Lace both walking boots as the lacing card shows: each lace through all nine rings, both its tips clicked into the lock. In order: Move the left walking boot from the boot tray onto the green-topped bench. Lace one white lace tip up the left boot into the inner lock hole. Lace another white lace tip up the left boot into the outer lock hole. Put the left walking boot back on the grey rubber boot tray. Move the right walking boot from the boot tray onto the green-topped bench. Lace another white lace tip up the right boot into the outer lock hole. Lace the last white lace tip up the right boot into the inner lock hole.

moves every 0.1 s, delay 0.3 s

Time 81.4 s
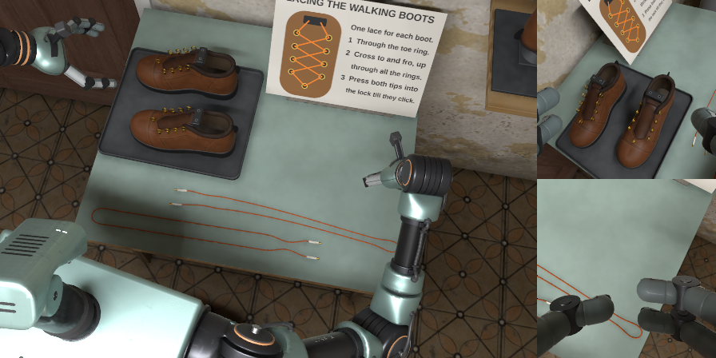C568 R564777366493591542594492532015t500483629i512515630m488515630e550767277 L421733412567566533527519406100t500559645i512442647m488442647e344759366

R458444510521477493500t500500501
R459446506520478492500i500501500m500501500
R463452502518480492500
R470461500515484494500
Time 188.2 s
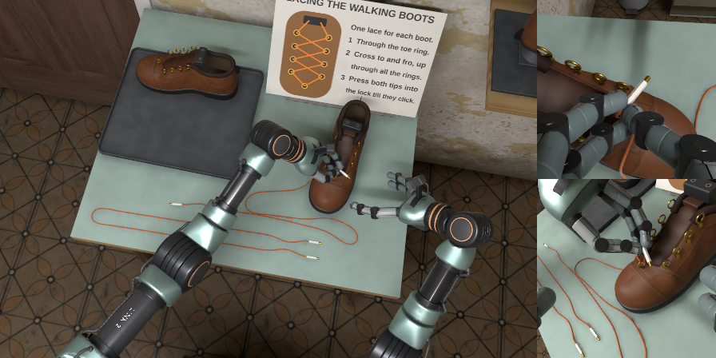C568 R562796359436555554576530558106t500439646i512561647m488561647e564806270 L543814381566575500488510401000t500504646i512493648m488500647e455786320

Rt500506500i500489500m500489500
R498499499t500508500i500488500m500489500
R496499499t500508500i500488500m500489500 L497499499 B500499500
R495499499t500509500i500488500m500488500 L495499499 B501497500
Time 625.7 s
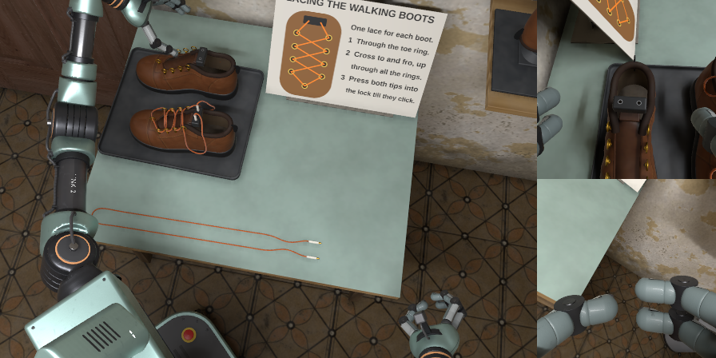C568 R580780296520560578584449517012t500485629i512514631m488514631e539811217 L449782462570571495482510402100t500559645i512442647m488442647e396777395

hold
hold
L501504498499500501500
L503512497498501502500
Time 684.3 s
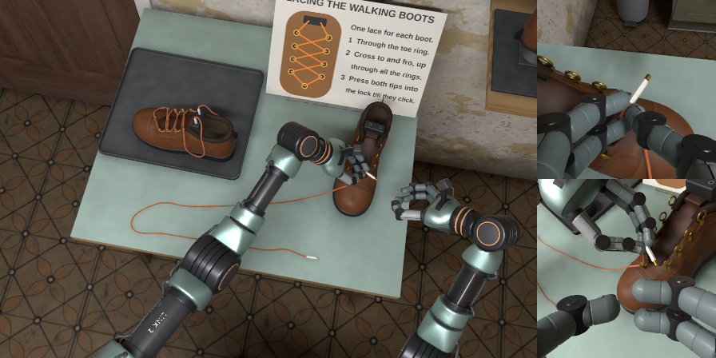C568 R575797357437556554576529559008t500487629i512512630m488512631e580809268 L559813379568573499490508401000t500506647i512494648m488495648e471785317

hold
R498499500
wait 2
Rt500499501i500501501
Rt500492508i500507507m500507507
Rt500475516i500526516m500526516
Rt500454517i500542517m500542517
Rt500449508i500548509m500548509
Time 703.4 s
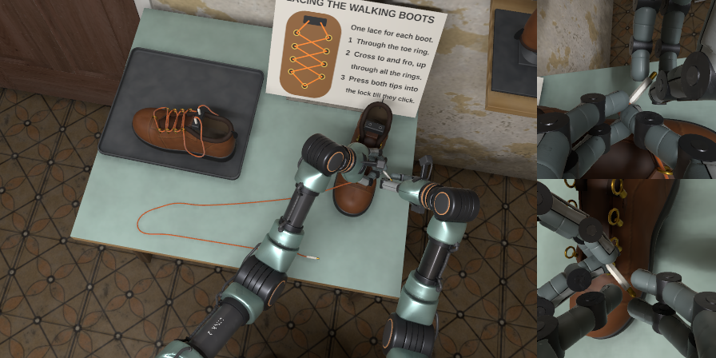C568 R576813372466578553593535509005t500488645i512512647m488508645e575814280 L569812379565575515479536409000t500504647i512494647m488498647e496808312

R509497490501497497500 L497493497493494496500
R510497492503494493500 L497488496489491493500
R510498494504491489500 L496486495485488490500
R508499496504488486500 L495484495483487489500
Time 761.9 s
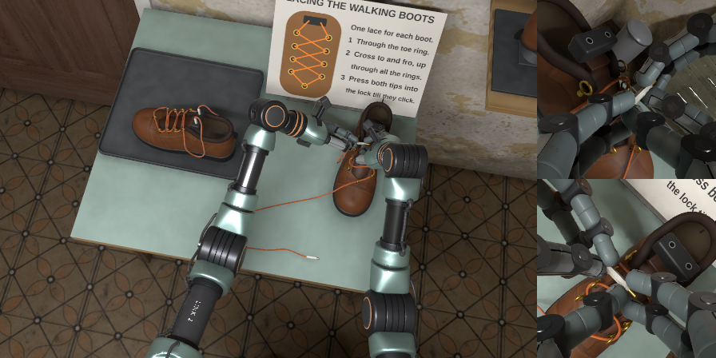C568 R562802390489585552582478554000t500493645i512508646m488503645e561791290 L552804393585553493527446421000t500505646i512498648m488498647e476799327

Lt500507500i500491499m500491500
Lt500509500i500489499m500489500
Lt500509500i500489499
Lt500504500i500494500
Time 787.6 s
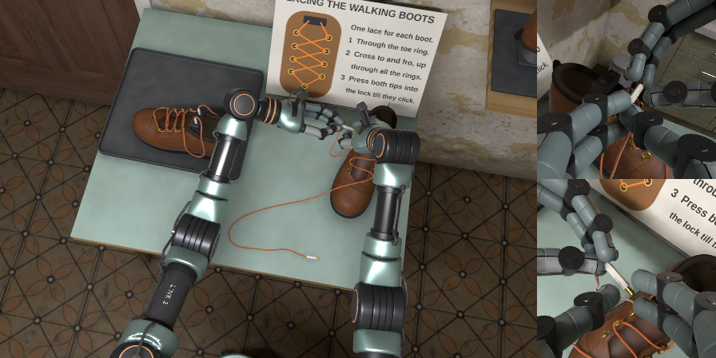C568 R553793396483582555589489545009t500487645i512512647m488512646e553777291 L543795401594533490499474403000t500503646i512495647m488496647e461802336

hold
Rt500504500i500495500m500496500
hold
Rt500504500i500494500m500495500
Rt500504500i500495499m500495500
Rt500499500i500499499m500495500
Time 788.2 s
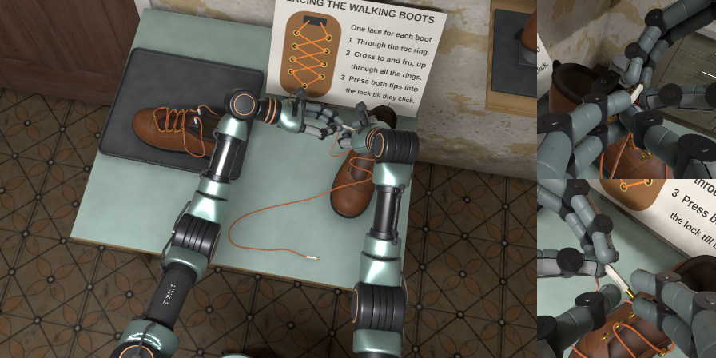C568 R553793396483582555589489545003t500489645i512509647m488510647e553777291 L543795401594533490499475403000t500503646i512495647m488496647e461802336

Rt500502499i500497498m500499499
Rt500506497i500495497m500498498
Rt500508497i500494498m500498498
Ri500494498
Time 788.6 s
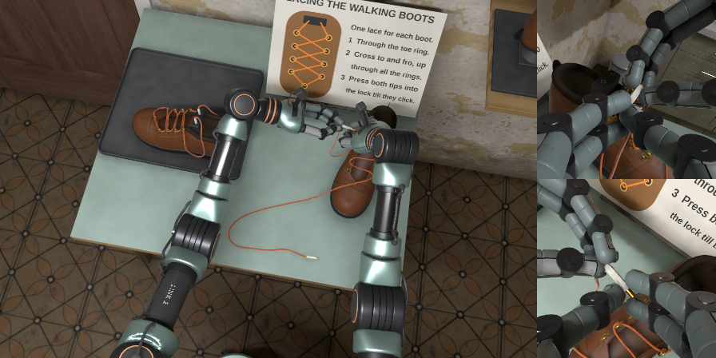C568 R553793396483582555589489545000t500490645i512507647m488505646e553777291 L543795401594533490499475403000t500503646i512495647m488496647e461802336

hold
Ri500492497m500498499
Lt500494497
hold
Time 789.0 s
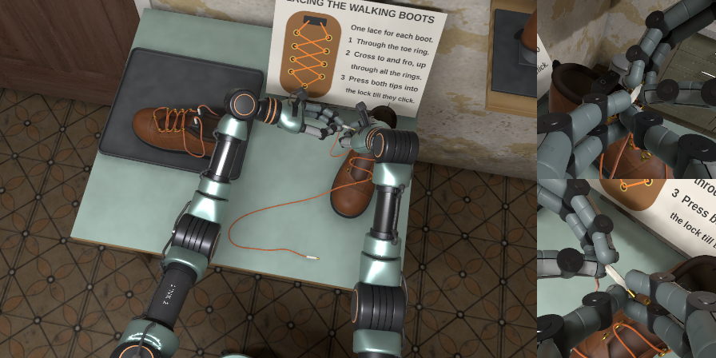C568 R553793396483582555589489545000t500493645i512507647m488504645e553777291 L543795401594533490499475403000t500503646i512495647m488496647e461802336

hold
Lt500498498i500502498m500501499
Lt500506499i500496499m500495499
Lt500511499i500491499m500491499
Lt500512500i500490500m500490500
Lt500509500i500492500
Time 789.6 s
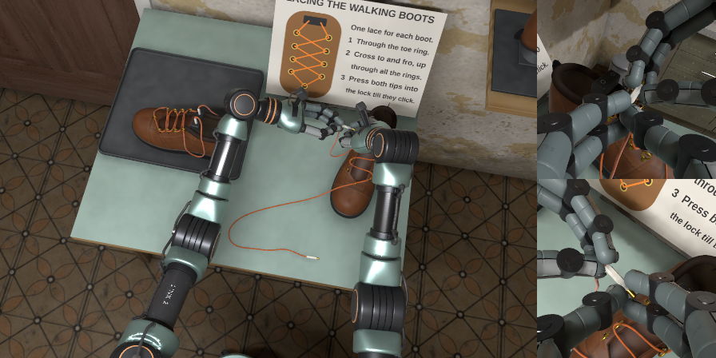C568 R553793396483582555589489545000t500493645i512507647m488503644e553777291 L543795401594533490499474403000t500504646i512495647m488496647e461802336

Lt500503500i500497500
Lm500499500
Lt500504500i500495500m500495500
L498498498t500508500i500492500m500491500
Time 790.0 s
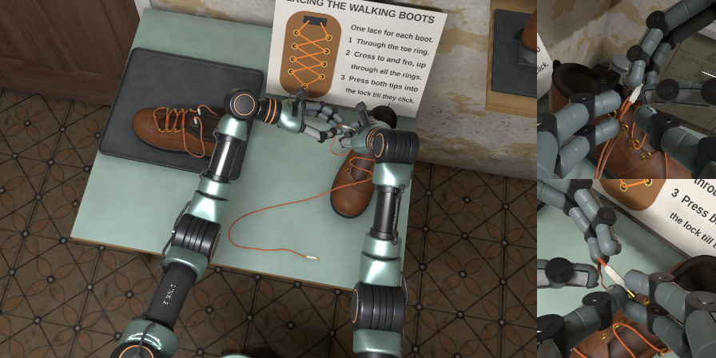C568 R553793396483582555589489545000t500493645i512506647m488503644e553777291 L543795401594533490499475403013t500516645i512486646m488486646e461802336

L495497498m500492500
R500499498500501500500 L491496499i500495500
R501499497500502501500 L489495499502500501500t500504500i500496500m500496500
R503499495498504505500 L491493499505501505500t500504500i500496500m500496500
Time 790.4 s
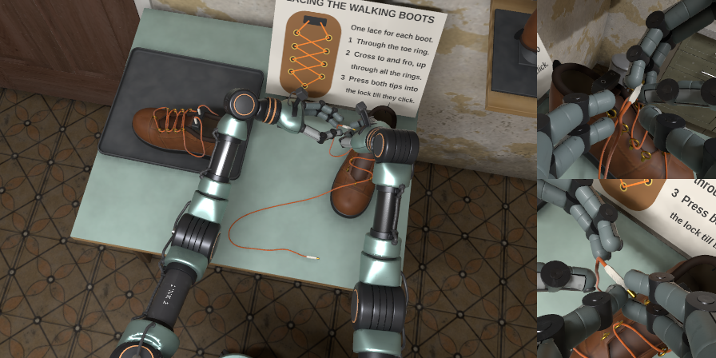C568 R553793396483582555589489545000t500493645i512506647m488503644e553777291 L542795401594533491499475403024t500521645i512480646m488480646e460803336

R506500493496507510500 L495492498510502509500t500503500m500497500
R509500490495512516500 L501490496516503514500
R510501488494515520500 L505491495519504518500
R508501489493516522500 L507490496522504520500
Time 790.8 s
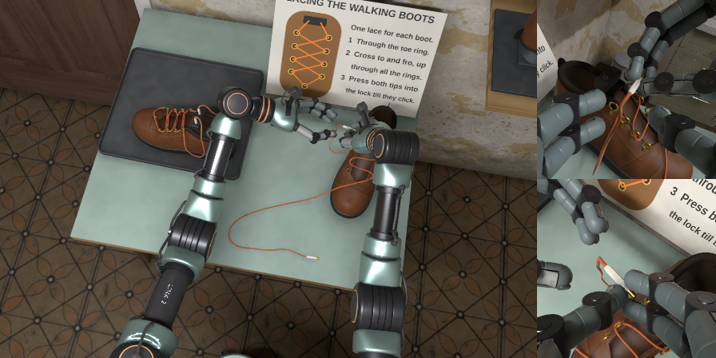C568 R553793396482582554590492542000t500493645i512506647m488503644e553777291 L539793401593536491499478403033t500526645i512476646m488476646e459802336

R506500491493514520500 L508491496522504521500
R502500493495510514500 L507491495522504520500
R501500495497506508500 L507491495522504520500
L508495496518503516500
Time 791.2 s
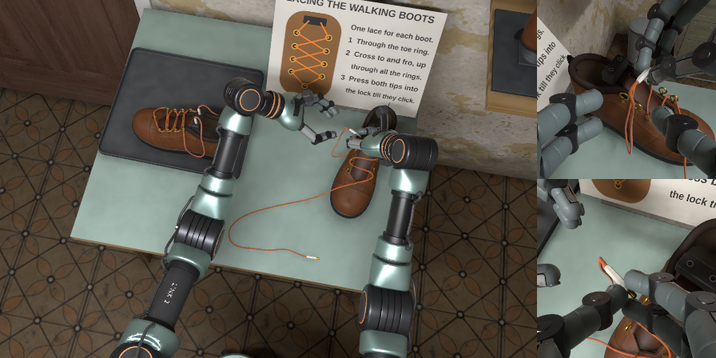C568 R556794392469579553595523521000t500493645i512506647m488503644e559782290 L540790400581559501496508400036t500527645i512474646m488474646e467795336

L510498496514502512500
R500499499500500500500 L511504497508501508500
L512507497504501504500
L511508497
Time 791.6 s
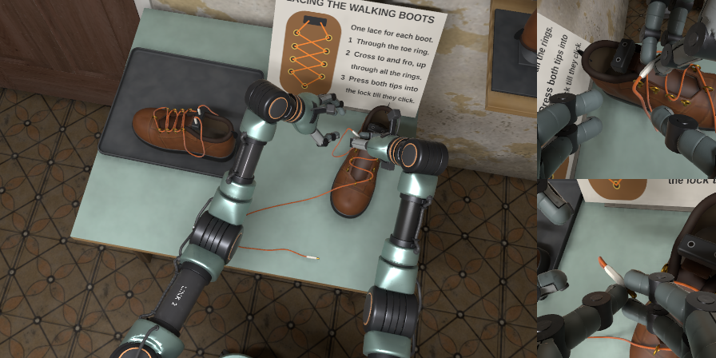C568 R557794390465577553593534512000t500493645i512506647m488503644e560783289 L543788399565574517485534407036t500527645i512474646m488474646e476793332

L510508497
L507505497
L504503498
R499499498
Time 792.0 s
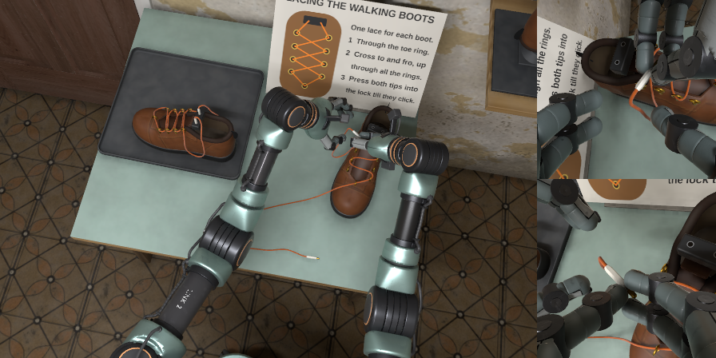C568 R557794391465577553593534512000t500493645i512506647m488503644e560783289 L547791398562576521482539410036t500527645i512474646m488474646e478793330

hold
hold
hold
hold
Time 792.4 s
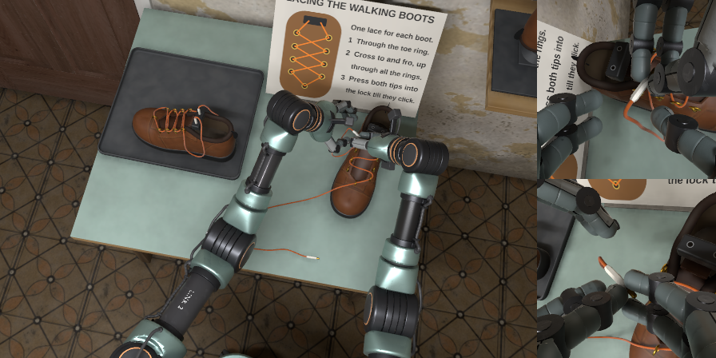C568 R557794391465577553593534512000t500493645i512506647m488503644e560783289 L549793398562576521482539409036t500527645i512474646m488474646e479794330

hold
L499499500
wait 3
Lt500492500i500508500m500508500
L500498498t500499500i500501500m500501500
L500498498501499501500t500495499i500504499m500504499
L501498498t500495500i500505500m500505500
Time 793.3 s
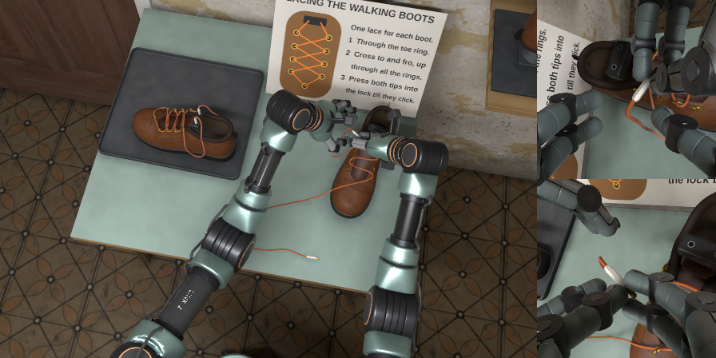C568 R557794391465577553593534512000t500493645i512506647m488503644e560783289 L549793398562576521483539409036t500527645i512474646m488474646e479794330

Lt500496500i500504500m500504500
Lt500496501i500504501m500504501
Lt500496500i500504500m500504500
Lt500497499i500502499m500502499
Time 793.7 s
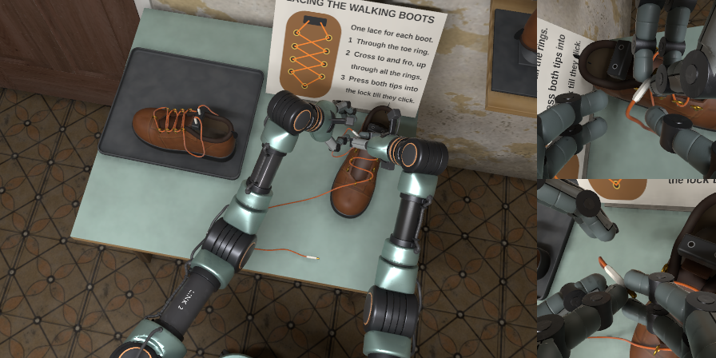C568 R557794391465577553593534512000t500493645i512506647m488503644e560783289 L549793398561576522483539410023t500520645i512480646m488480646e480794329

Lt500497500i500503500m500503500
Lt500496500i500504500m500504500
hold
Lt500496500i500505500m500505500
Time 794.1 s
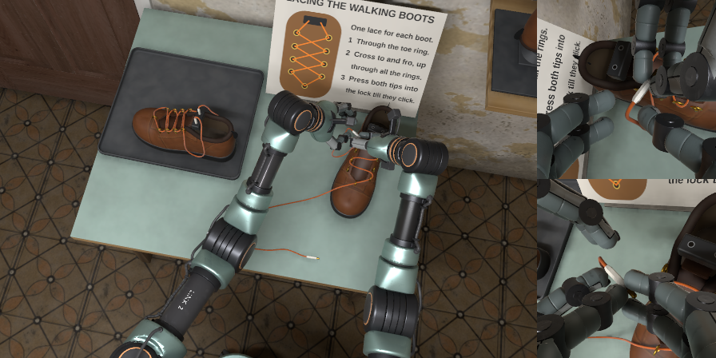C568 R557794391465577553593534512000t500493645i512506647m488503644e560783289 L549793398561576522483539410015t500516645i512484646m488484646e480794329

Lt500496500i500505500m500505500
Lt500496500i500505500m500505500
Lt500496500i500505500m500505500
Lt500496500i500505500m500505500
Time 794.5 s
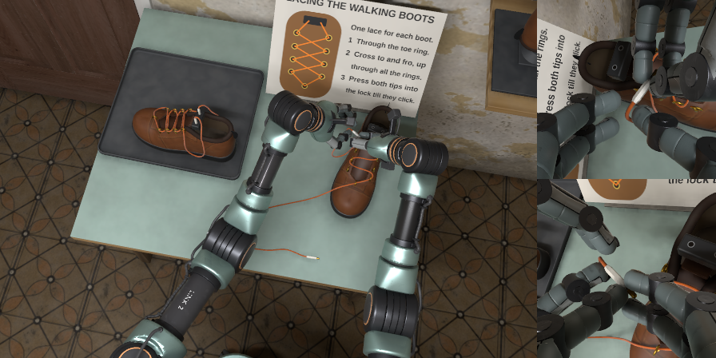C568 R557794391465577553593534512000t500493645i512506647m488503644e560783289 L549793398561576522483539410006t500511645i512489647m488489647e480794329

Lt500496500i500505500m500505500
Rt500503499i500496499m500499500 Lt500495500i500505500m500505500
Rt500501500i500499500m500499500 Lt500494500i500506500m500505500
Rt500498500i500501500m500502500 Lt500493499i500506499m500505499
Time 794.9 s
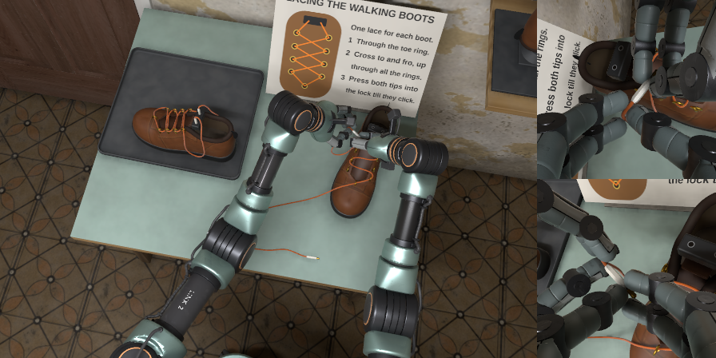C568 R557794391465577553593534512000t500493645i512506647m488503644e560783289 L549793398561576522483539410000t500508646i512494647m488494647e480794329

Rt500497500i500502500m500503500 Lt500494497i500506497m500505498
Rt500496500i500504499m500505500 Lt500490495i500510496m500508497
Rm500503500 Lt500489494i500511495m500509496
Rm500502500 Lt500489495
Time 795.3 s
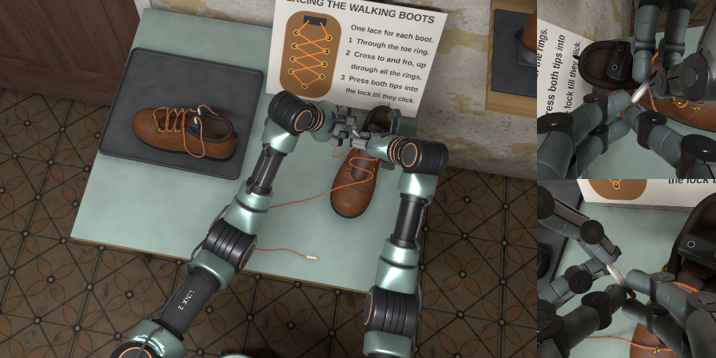C568 R557794391465577553593534512000t500491645i512508647m488504645e560783289 L549793398561576522483539410000t500507647i512495649m488496648e480794329

Ri500501500 Lt500490496i500509496m500506497
Lt500493497i500507497m500503499
hold
hold
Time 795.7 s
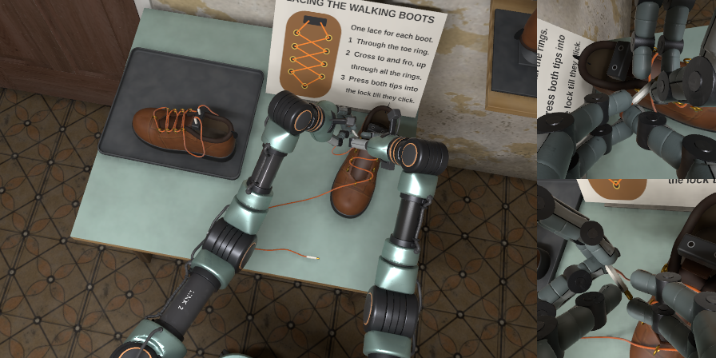C568 R557794391465577553593534512005t500488645i512511647m488508645e560783289 L549793398561576522483539410000t500506646i512496648m488500646e480794329

hold
hold
hold
hold
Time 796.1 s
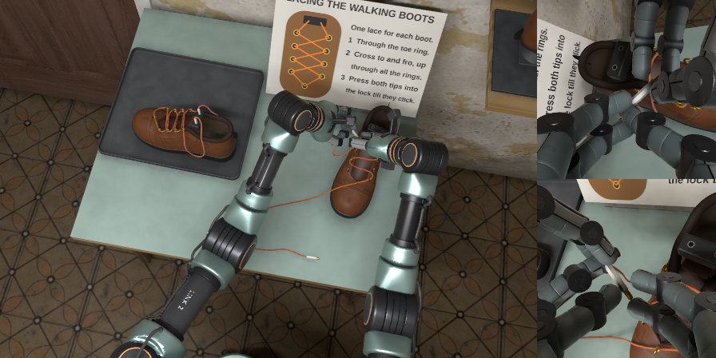C568 R557794391465577553593534512005t500488645i512511647m488508645e560783289 L549793398561576522483539410000t500505646i512496648m488499647e480794329

hold
hold
Lt500493497m500503498
hold
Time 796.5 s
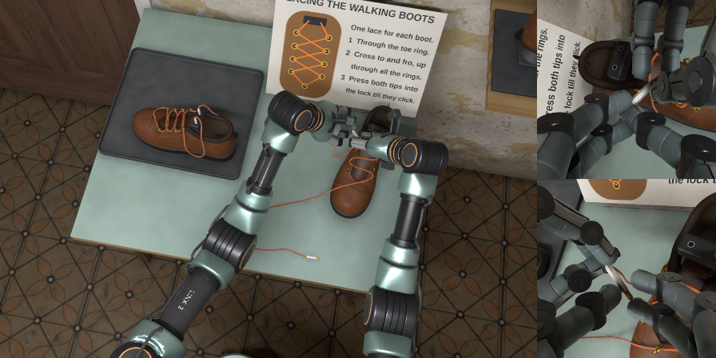C568 R557794391465577553593534512005t500488645i512511647m488508645e560783289 L549793398561576522483539410000t500505646i512496648m488499647e480794329

Lm500504498
Li500508497
R500499498
R501499496 Lt500492497
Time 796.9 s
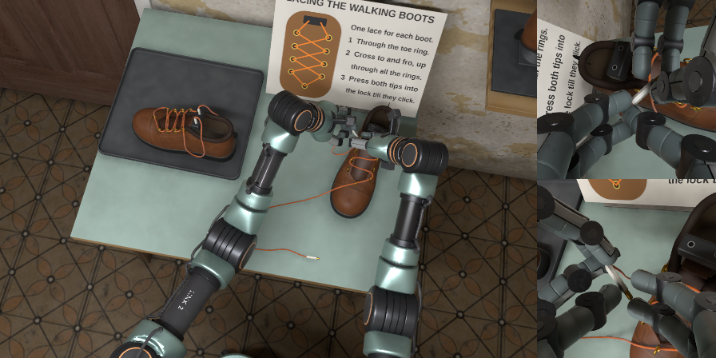C568 R557794391465577553593534512005t500488645i512511647m488508645e560783289 L549793398561576522483539410000t500505646i512496648m488500646e480794329

R503499494 L499499499500499499500
R506499491i500501500m500501500 L498501500497497497500
R507500490m500503501 L497505502493495493500t500492496
R506500492t500499500m500504502 L495509505488492488500t500493497i500507497m500503499
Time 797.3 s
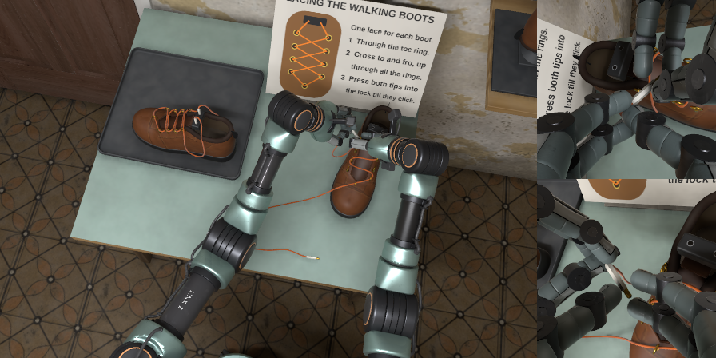C568 R557794390465577553593534512005t500488645i512511647m488508645e560784289 L549793398561576522484539410000t500505646i512496648m488500646e480794329

R505502494501499497500 L493512507484489484500t500494497m500502499
R504506499503496491500 L492513508482488482500
R505512503504492484500 L493514508481488481500
R507517506506488477500 L492514508480487480500
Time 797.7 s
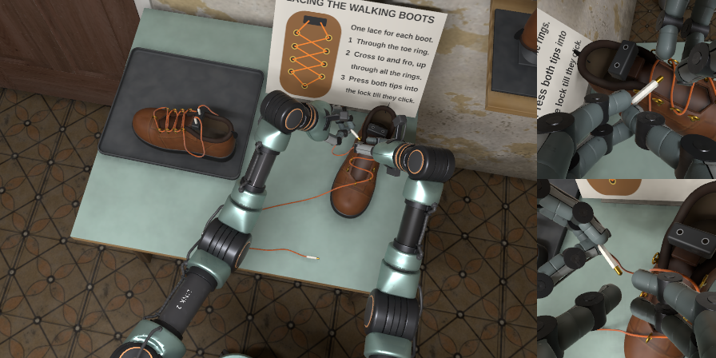C568 R560794387465577553593533512007t500487645i512512647m488511646e561787289 L548795400568571518496528404000t500505646i512496648m488500646e477796330

R509520506506486473500 L493515507481488481500
R508516504505488476500 L495516507484491482500
R506510503504491482500 L498519506488496484500
R503505501502495490500 L503523504497504489500
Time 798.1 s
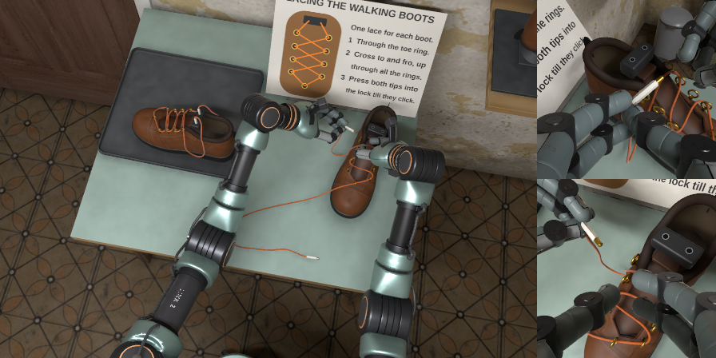C568 R563801389479582554596508526008t500487645i512512647m488512646e559789289 L546801404582556513517498402000t500505646i512496648m488500646e469804332

R502502499501498495500 L507527503504511492500
L510526503507513495500
L510522503506510498500
L509514501504506499500
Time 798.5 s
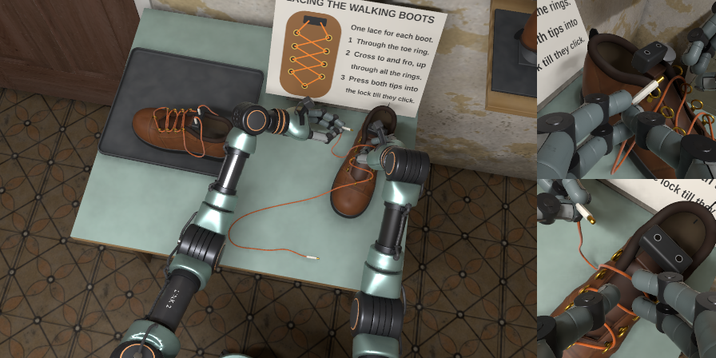C568 R565805390492583555592485537008t500487645i512512647m488512646e555792289 L546810406591541507516481403000t500505646i512496648m488500646e463810332

L505507499502502500500
L502502498
hold
hold
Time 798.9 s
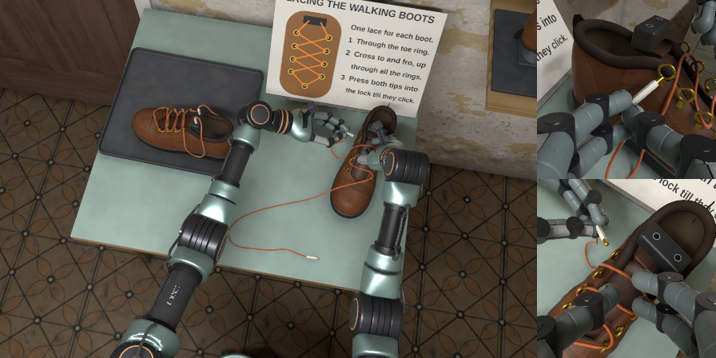C568 R566805390492583555592484537008t500487645i512512647m488512646e555793289 L550819407593537498502487401000t500505646i512496648m488500646e465801335

R500499499
hold
L500498497
hold
L500498497
hold
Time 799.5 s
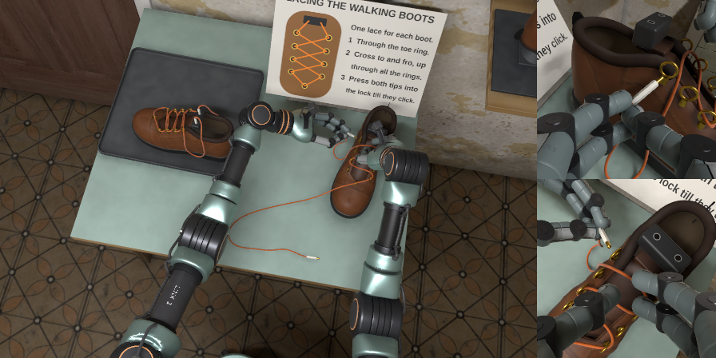C568 R565805390492583555592484537008t500487645i512512647m488512646e555793289 L550819408593538498503488401000t500505646i512496648m488500646e465800335

hold
hold
hold
R499500500501502499500 L500499497503498500500
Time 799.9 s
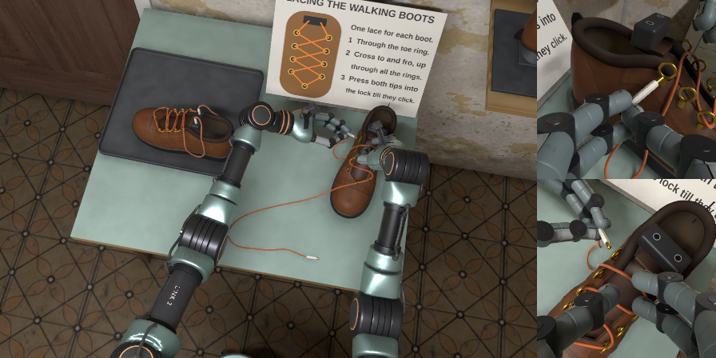C568 R566805390492583555592484537008t500487645i512512647m488512646e555793289 L551819407593538498503488401000t500505646i512496648m488500646e465801335

R498502501502503498500 L500498497506496499500
R495505503504505496500 L500498496509493498500
R495505504505506495500 L500497497511491498500
R496504503503505496500 L500498496512491498500
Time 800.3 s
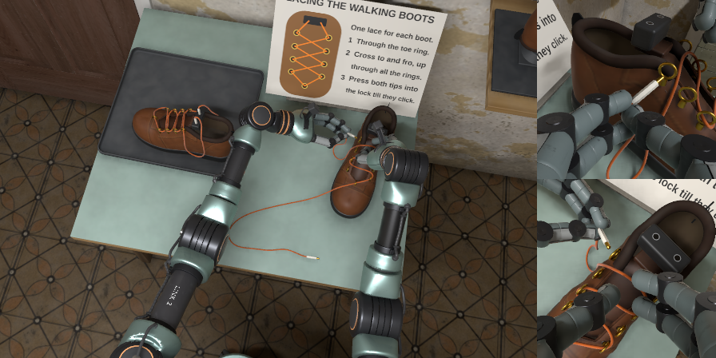C568 R565805391494583556592483535008t500487645i512512647m488512646e553794289 L551819407593538501505490401000t500505646i512496648m488500646e465806333

R498501501502503498500 L500496497511492498500
L500497498507494498500
R500500499 L500498498504497499500
hold
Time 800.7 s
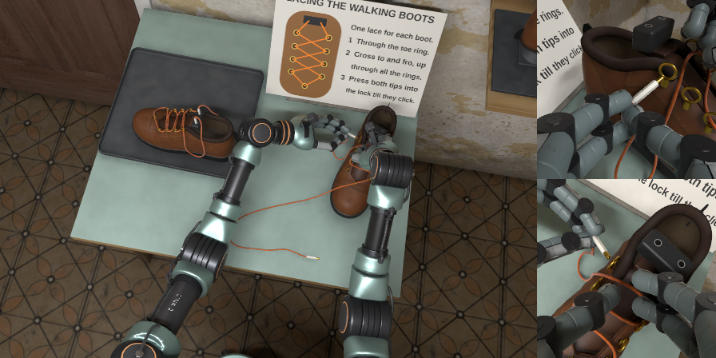C568 R564807393502581559593477528008t500487645i512512647m488512646e549797288 L550818407593533517516505401000t500505646i512496648m488500646e464819326

hold
hold
hold
L500499499
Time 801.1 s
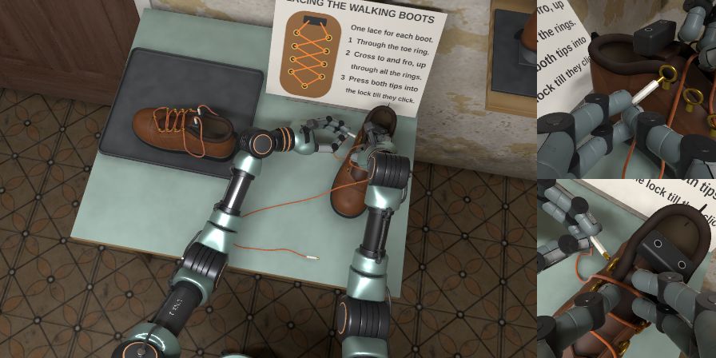C568 R564808393503580560593476527008t500487645i512512647m488512646e549797288 L550818407592531522520510403000t500505646i512496648m488500646e464821324

L500499500
hold
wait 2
R500499498499499501500 L500498498499500500500
L501498498497500501500
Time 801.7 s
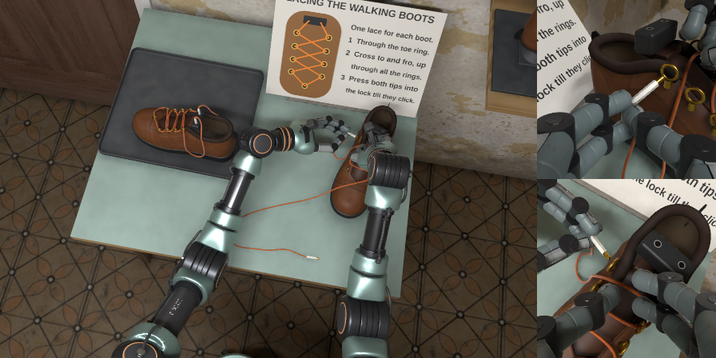C568 R564808393503580560593476527008t500487645i512512647m488512646e549797288 L550818407592531522520510403000t500505646i512496648m488500646e464821324

R501499499499499501500 L502497497497500501500
L504497495497500501500
L506496494
L507495493
R500500499 L507495493
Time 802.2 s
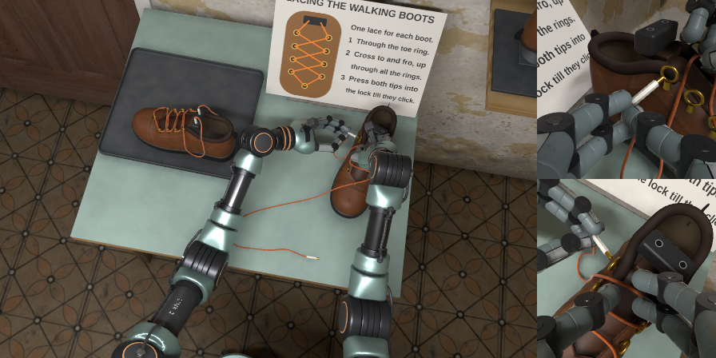C568 R564808393501581559593478529008t500487645i512512647m488512646e550796288 L551818406592533521520506402000t500505646i512496648m488500646e464820324

R499501501 L506495493
R498504503 L507495493
R498505505 L506495493
R498506504500501499500 L504497495
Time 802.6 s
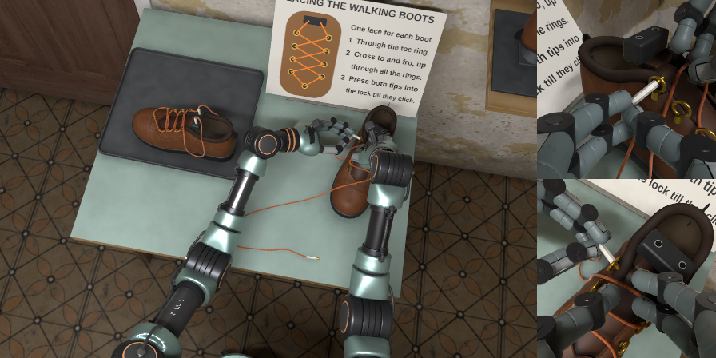C568 R564808393501581559593478529008t500487645i512512647m488512646e550796289 L554816404592533521520505402000t500505646i512496648m488500646e466821323

R499504502501502498500 L502498497
R498502501
L500498498t500495498
hold
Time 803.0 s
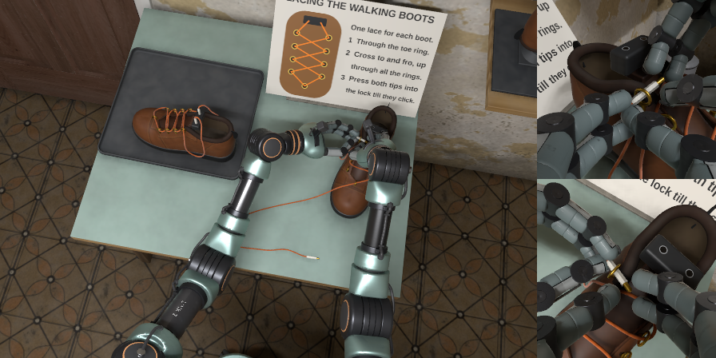C568 R564810395502581558593478528008t500487645i512512647m488512646e550795289 L555815402592533521520505402000t500505646i512496648m488500646e467821322

hold
L500499499499501498500
L500500499499502497500
L501500499499502498500t500494498
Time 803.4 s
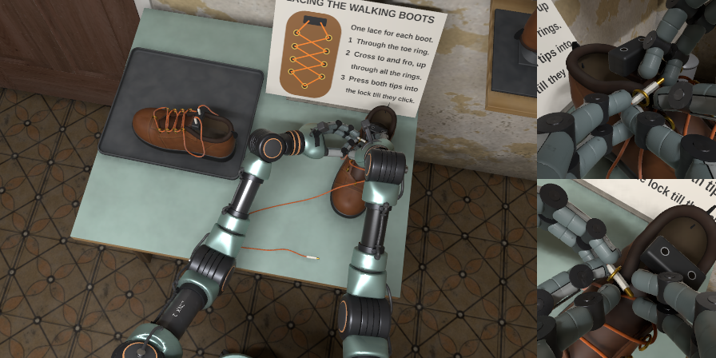C568 R563811396504581559593476527008t500487645i512512646m488512646e549795289 L556815402592533521520505402000t500504646i512496648m488500646e468821322

L501499499499501499500m500503499
R500500499 Lt500494497i500508497
hold
Lt500493496i500509496m500505498
